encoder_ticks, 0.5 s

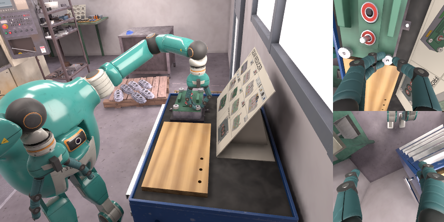R joints 109 68 -55 122 114 -103 -6, 367 -149 1074, 0 0 -100, 0 100 0, 126, tips 0 -75 146, 12 74 147, -12 74 147. L joints 118 105 -89 103 -72 94 56, 421 445 1040, 0 0 -100, 84 54 0, 14, tips 0 16 145, 12 -14 146, -12 -16 146. Torso joints 437. Base. Camera 842 -281 1534, -54 66 -52, 80 59 -8
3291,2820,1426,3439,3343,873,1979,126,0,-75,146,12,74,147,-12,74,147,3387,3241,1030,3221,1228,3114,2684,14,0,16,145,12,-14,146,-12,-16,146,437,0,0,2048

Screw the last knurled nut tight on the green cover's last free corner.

3288,2821,1425,3440,3342,875,1977,126,0,-75,146,12,74,147,-12,74,147,3398,3239,1017,3229,1228,3109,2007,0,0,0,138,12,-2,141,-12,-5,142,437,0,0,2048
